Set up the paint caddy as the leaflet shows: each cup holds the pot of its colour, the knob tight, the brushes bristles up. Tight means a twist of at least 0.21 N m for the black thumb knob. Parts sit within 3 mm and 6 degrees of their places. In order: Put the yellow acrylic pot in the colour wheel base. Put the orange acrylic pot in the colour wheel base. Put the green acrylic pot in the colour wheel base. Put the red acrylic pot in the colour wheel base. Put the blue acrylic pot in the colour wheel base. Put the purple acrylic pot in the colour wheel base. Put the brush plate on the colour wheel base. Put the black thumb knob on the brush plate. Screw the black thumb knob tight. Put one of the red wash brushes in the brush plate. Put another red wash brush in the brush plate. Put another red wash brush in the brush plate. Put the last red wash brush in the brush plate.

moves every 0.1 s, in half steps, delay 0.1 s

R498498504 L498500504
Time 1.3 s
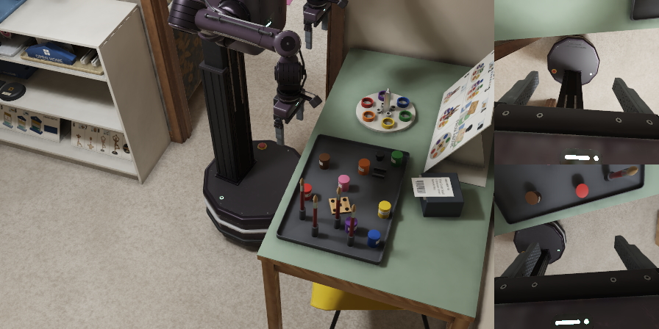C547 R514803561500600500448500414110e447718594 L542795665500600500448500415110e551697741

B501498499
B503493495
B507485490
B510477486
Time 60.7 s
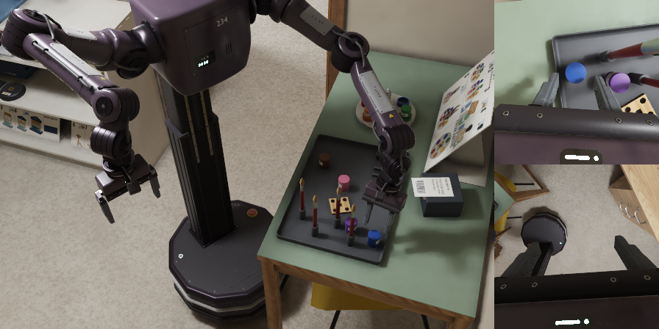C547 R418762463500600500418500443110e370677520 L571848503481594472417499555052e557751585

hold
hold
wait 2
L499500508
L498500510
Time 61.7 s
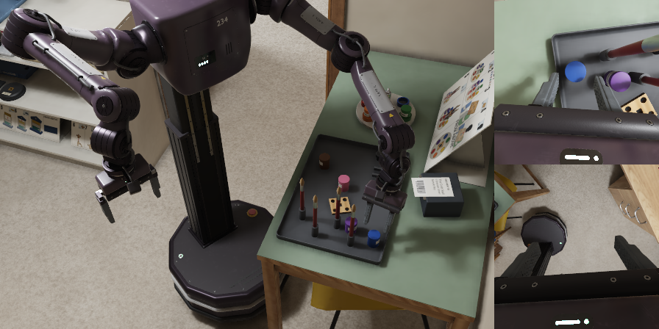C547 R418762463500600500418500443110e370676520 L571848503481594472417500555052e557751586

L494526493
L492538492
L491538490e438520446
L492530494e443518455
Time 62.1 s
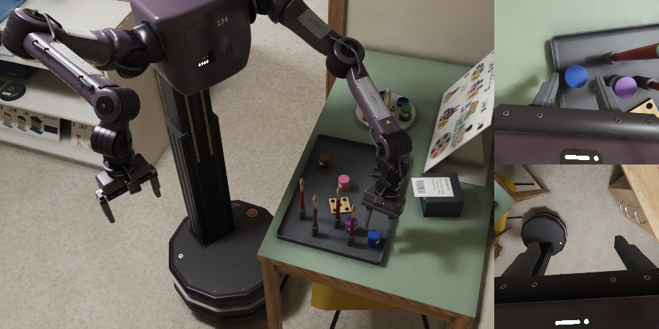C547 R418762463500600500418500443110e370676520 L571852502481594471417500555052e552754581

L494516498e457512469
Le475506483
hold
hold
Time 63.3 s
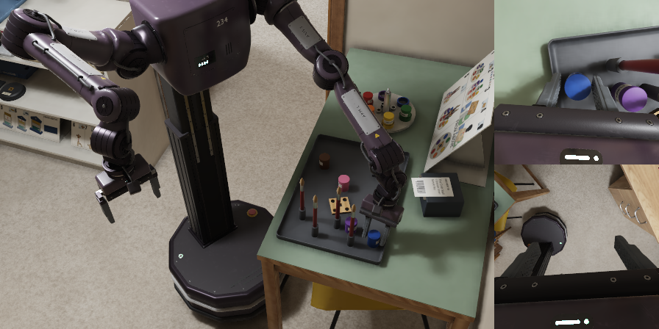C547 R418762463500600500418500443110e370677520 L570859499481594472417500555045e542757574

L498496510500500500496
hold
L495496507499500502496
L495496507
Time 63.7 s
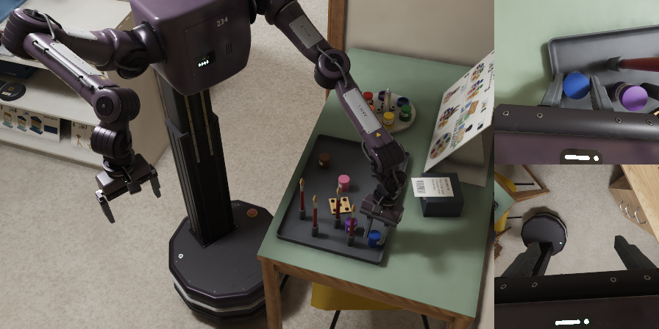C547 R418762463500600500418500443110e370677520 L570859499482594471417500555037e543756574

L497496507500500500496
hold
hold
hold
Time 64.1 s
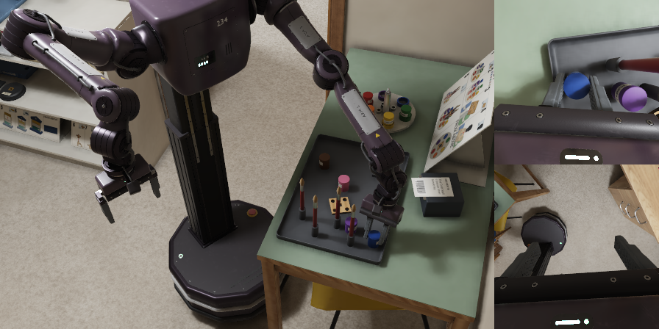C547 R418762463500600500418500443110e370677520 L570859499481594471417500555035e542757574

hold
L496484509
L497470512
L504458528
L511456548
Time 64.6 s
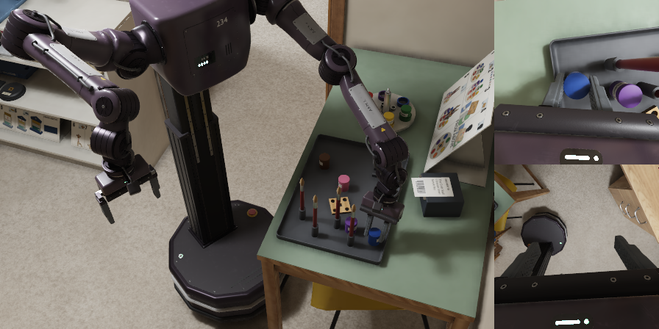C547 R418762462500600500418500443110e370677520 L570855500481594471417500555035e548755577

L521450569
L525448586e567472595
L528448594
L529454598
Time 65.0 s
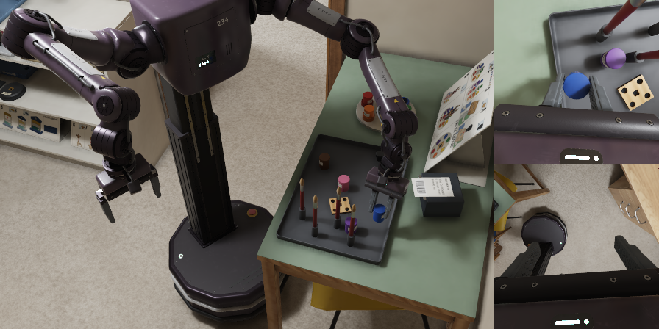C547 R419762463500600500418500443110e370677520 L575844516482594471416501555035e565750599

L530458599
L530462599
L532468600
L533474603
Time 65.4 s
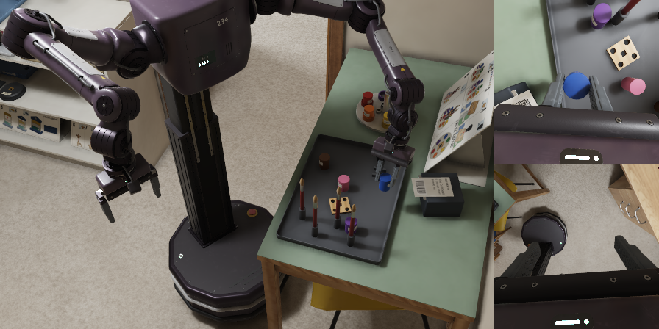C547 R418762463500600500418500443110e370677520 L581836534482594471417501555035e573744621

L535482603
L537490604
L537494604
L534496605500502500500
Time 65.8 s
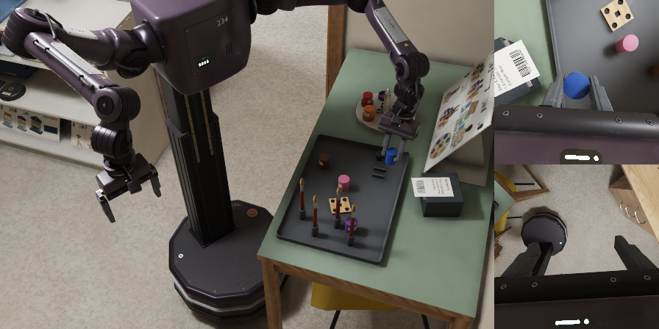C547 R419762463500600500418500443110e370677520 L591832560481594471417500555035e573739640

L534496605
L537496604
L537496604
L535494603
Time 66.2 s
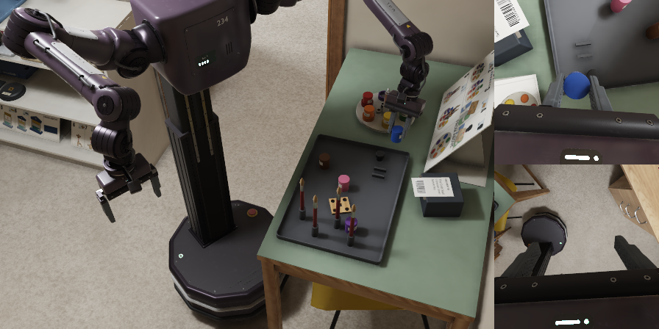C547 R419762463500600500418500443110e370677520 L599831583481594471417501556035e570734654

L534496605
L534496605
L534496605
L533498604503502499500
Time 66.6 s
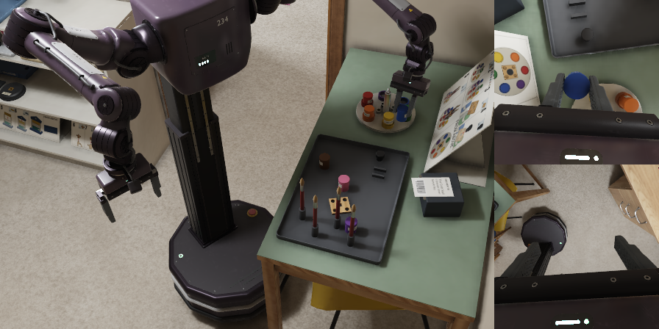C547 R419762463500600500418500443110e370677520 L606831603481594471417500556035e566730663

L533502604
L533506604
L529516603
L523528601
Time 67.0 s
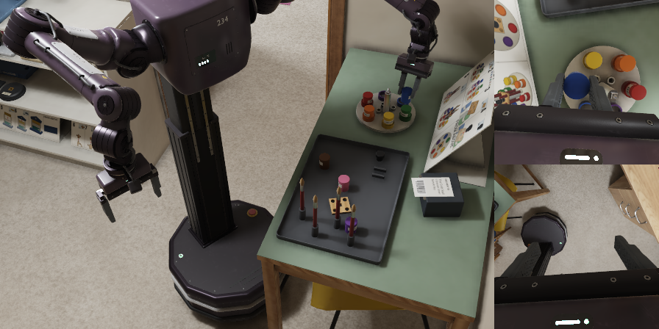C547 R419762463500600500418500443110e371677520 L615832629481594472418500557035e564728667

L520544588
L513556573
L504556549
L499548530e508526480
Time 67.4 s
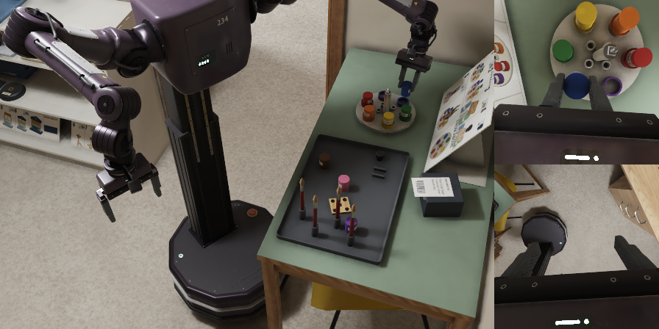C547 R419762463500600500418500443110e371677520 L619843647481594472418500557035e566733662

L496534516e506518485
L498518506e502514490
L495508502500500500500e501510492
Le502504494
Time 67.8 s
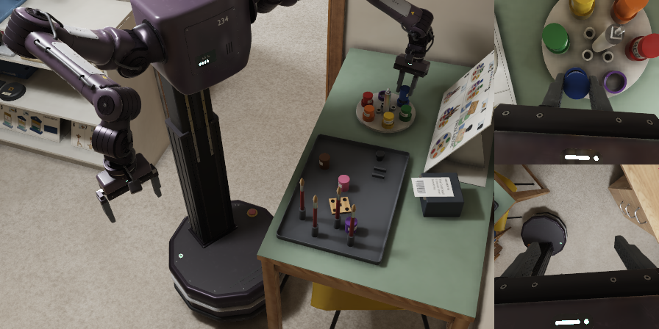C547 R419762463500600500418500443110e371677520 L619850650481594472418500557035e567738659

L497498501
hold
hold
L497504501
L497508501
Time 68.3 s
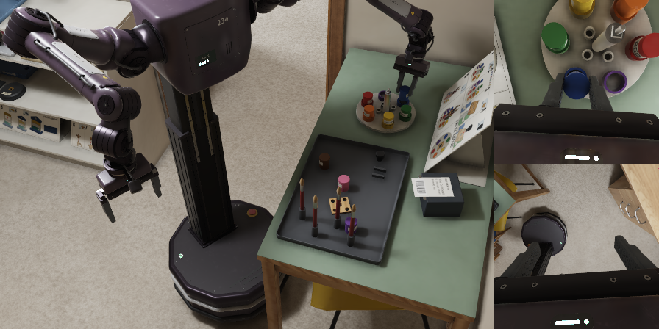C547 R419762463500600500418500443110e371677520 L619850650481594472418500557035e567738659

hold
L497500501
hold
hold
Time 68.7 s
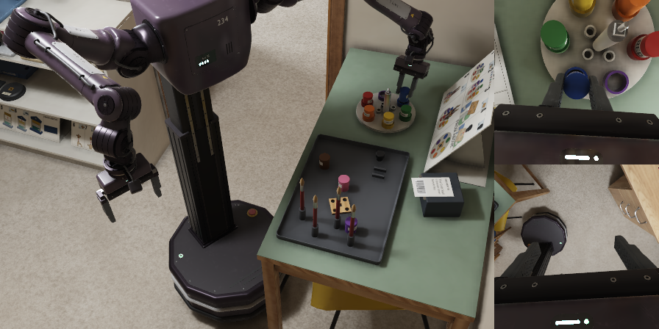C547 R419762463500600500418500443110e371677520 L619851650481594472418500557035e567740658

hold
hold
L496496498
L495496496
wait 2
L497502501498500499500
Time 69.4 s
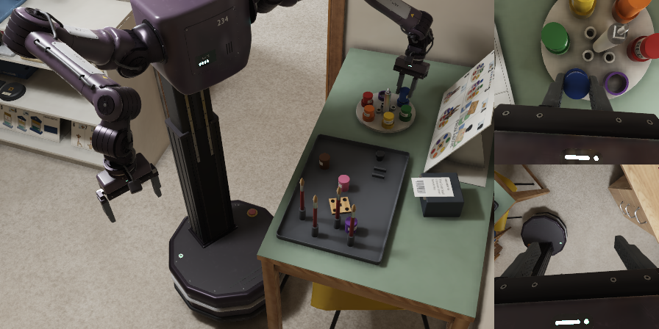C547 R419762463500600500418500443110e371677520 L619851650481594472418500557035e567739658

L497508501
L496514500
L496516500
L496514500
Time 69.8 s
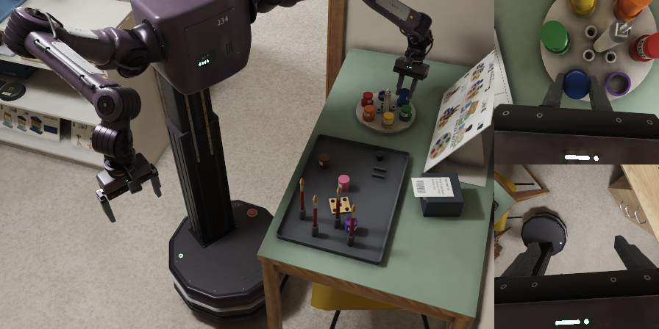C547 R419762463500600500418500443110e371677520 L619853650481594471418501557035e567741658

L498512499
L497506501500500500500
hold
hold
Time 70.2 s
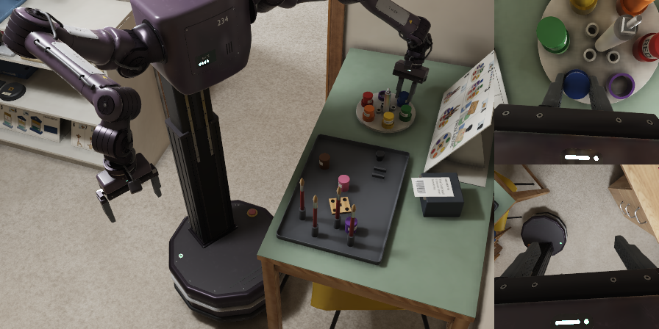C547 R419762463500600500418500443110e371677520 L619856650481594471418500557035e567743656

L497498501500500500512
hold
hold
hold
hold
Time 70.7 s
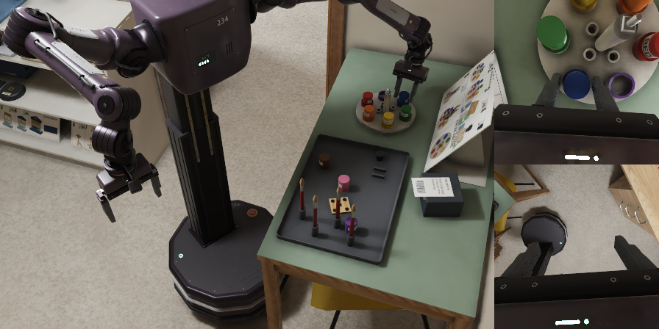C547 R419762463500600500418500443110e371677520 L619856650481594471418500557047e567744656

hold
L500482504
L502466510
L507452516
L507442514
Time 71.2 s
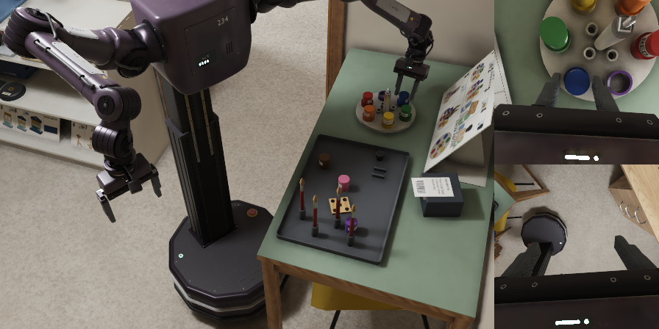C547 R419762463500600500418500443110e371677520 L620853651481594471418500557047e568741657

L502438501499502502500
L493436484
L483432458497504501500
L473432435497508501500
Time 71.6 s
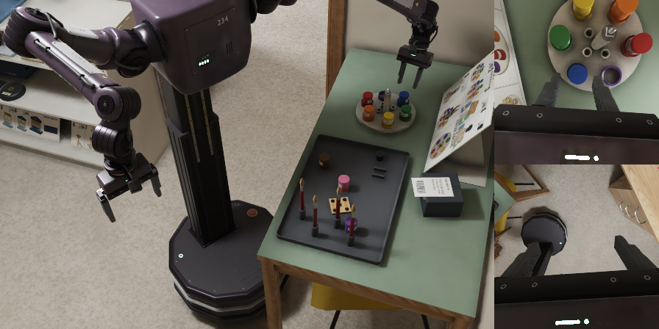C547 R419762463500600500418500443110e371677520 L621840651480594471418500557047e567734661

L463446416497510503500
L457464404496512505500
L454482401496512505500
L453494398496512505500
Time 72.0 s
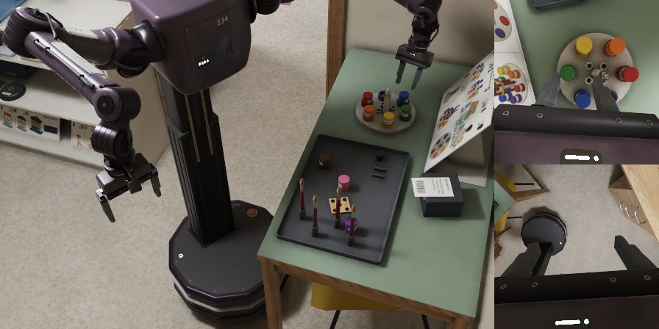C547 R419762463500600500418500443110e371677520 L614828633477593471422501563047e564728667

L453504398496512505500
L453508400495512502500
L452512402495512502500
L452514402496512505500
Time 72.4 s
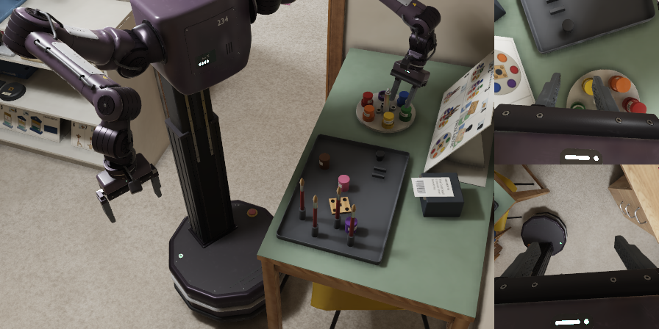C547 R419762463500600500418500443110e371676520 L604829611471591470429500570047e566729664

L452516402496512505500
L452516402496512505500e520516446
L454516403496510505500
L454514401495510502500
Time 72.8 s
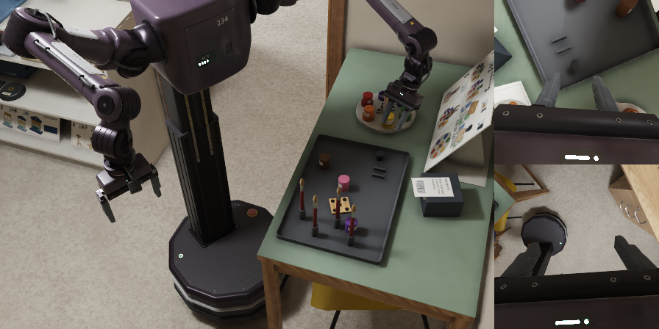C547 R419762463500600500418500443110e371677520 L595832591466589471435500576047e570733654

L451516404496510505500
L452514402496512505500
L454514403496512505500
L454516403496510505500
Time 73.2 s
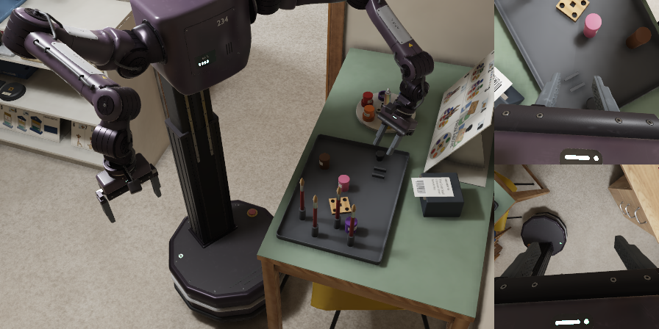C547 R419762463500600500418500443110e370677520 L584837567460587471442500582047e573738640

L454516403496510505500
L454514403496510505500
L453514405496510505500
L452516407496510505500
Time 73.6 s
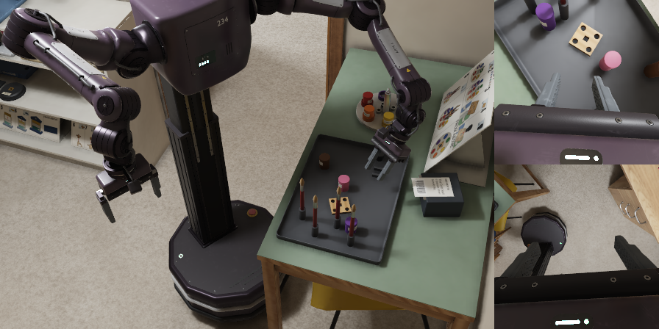C547 R419762463500600500418500443110e370677520 L574840544454584473449500586047e573744621

L456516408497510503500
L457516415497508503500
L465514433498506504500
L473512454499504502500
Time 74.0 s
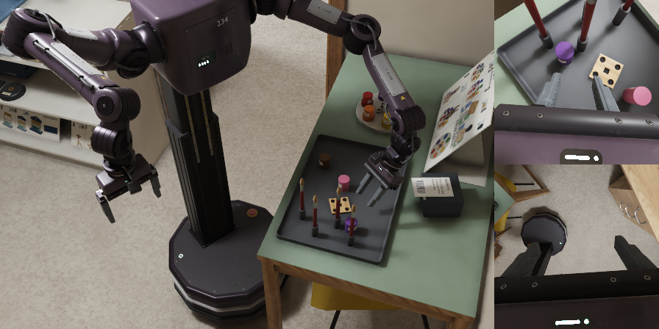C547 R418762463500600500418500443110e370677520 L564844524449582474456500590047e566749599

L482508471497504501500
L488506486
L494500498
hold
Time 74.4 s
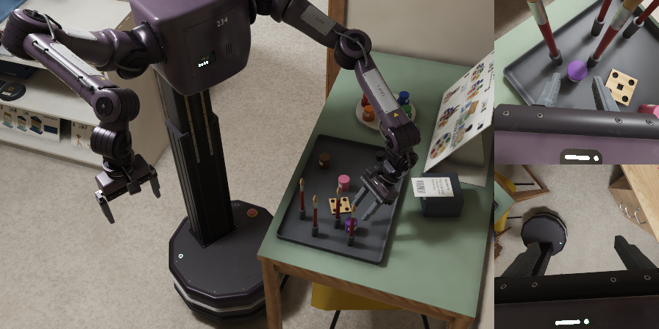C547 R418762463500600500418500443110e370677520 L560847516446581475459500591047e559751588

L498498506
hold
L497500503
L491510501
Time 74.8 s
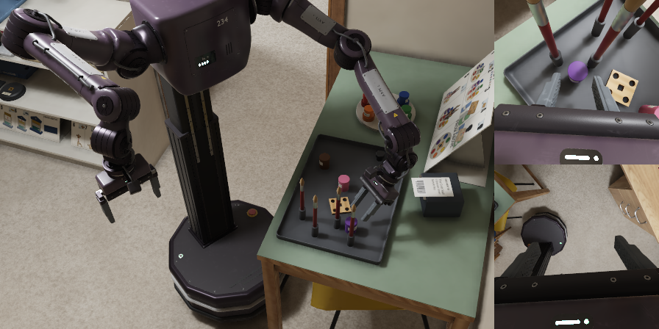C547 R418762463500600500418500443110e370677520 L560847515447581475458500591047e559751588

L485518500
L488514502
hold
hold
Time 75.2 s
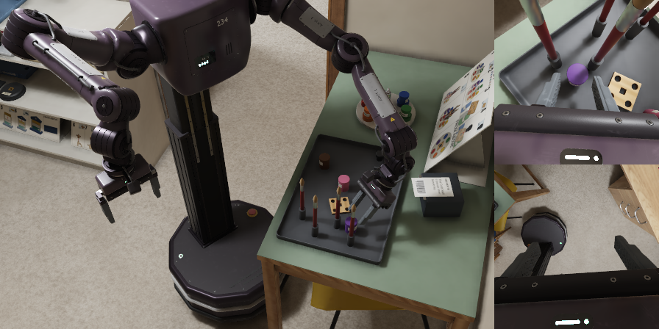C547 R418762463500600500418500443110e370677520 L558850515447581475458500591047e557753586

L498496506
hold
hold
hold
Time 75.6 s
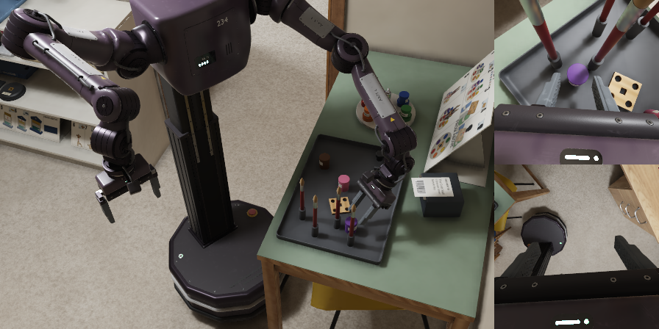C547 R418762463500600500418500443110e370677520 L558850515447581475458500591047e557753587

hold
L498498506
L499498508
hold
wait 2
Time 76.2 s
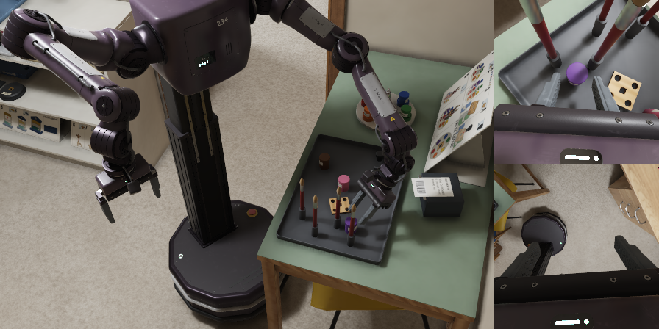C547 R418762463500600500418500443110e370677520 L559850515447581475458500591047e557753587

L485514500
L476530496
L477528497
L486516498
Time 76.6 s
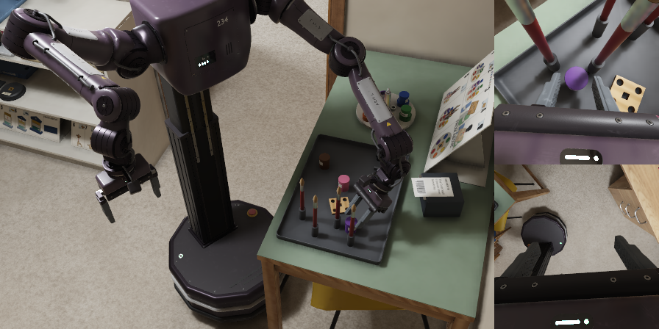C547 R418762463500600500418500443110e370677520 L555855514446581475458500591047e555755585

L493506501
L496500505
hold
L498498506500500500496
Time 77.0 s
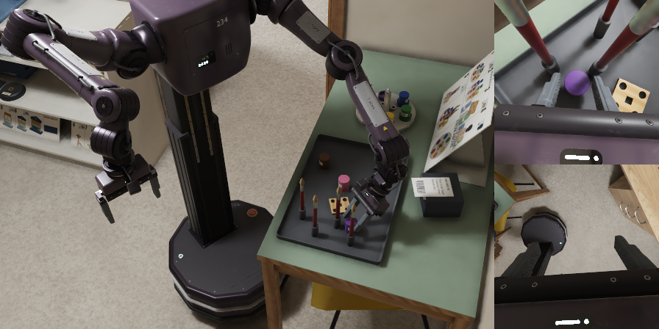C547 R418762463500600500418500443110e370677520 L554856513447581475458500591047e553757584

L498498506
hold
hold
hold
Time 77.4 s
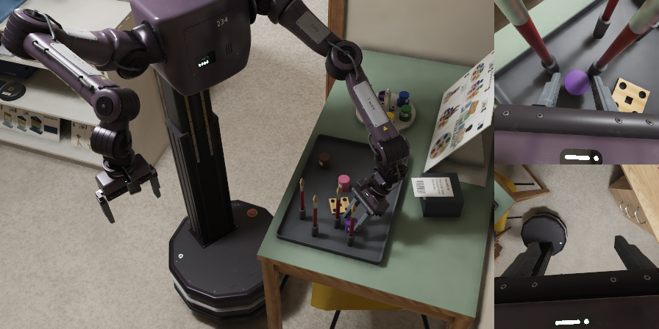C547 R418762463500600500418500443110e370677520 L554856513447581475458500591043e553757584

L498496506500500500496
hold
L498498506500500500496
hold
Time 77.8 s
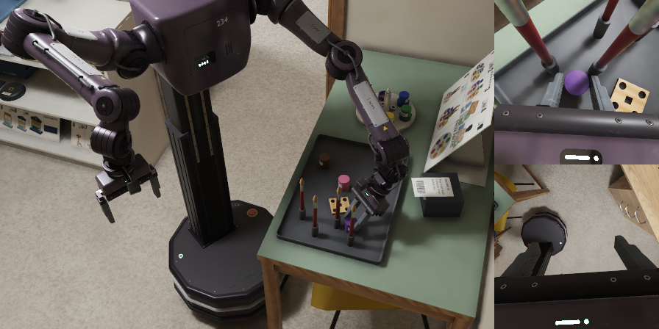C547 R418762463500600500418500443110e370677520 L554856513447581476458500591036e553757584

L498498506500500500496
hold
L498498506500500500496
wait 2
L498484506
L500470511500498500500
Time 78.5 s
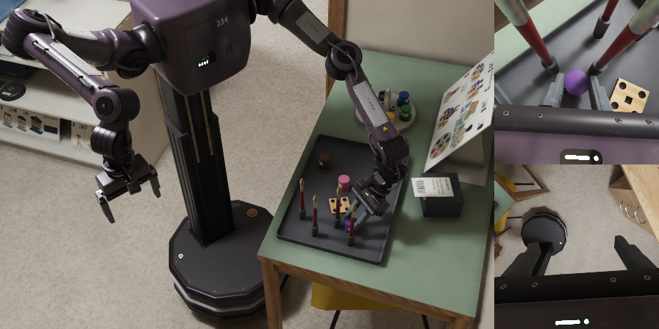C547 R418762463500600500418500443110e370677520 L554856513446581476459500591035e552757583

L505462526499496502500
L509460547499494502500e554480572
L517458570499490502500e558478600
L522454587499486502500
